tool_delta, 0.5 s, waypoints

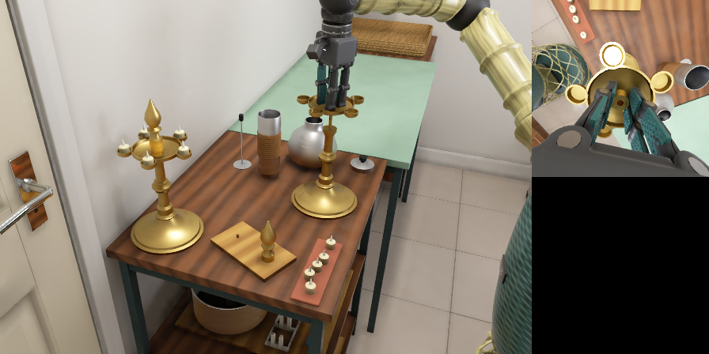R 152 440 1039, 1 100 1, -47 0 88, 23. Camera 727, 0 53 85, 100 0 0

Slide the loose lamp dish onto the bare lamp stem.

R500499511500500500490
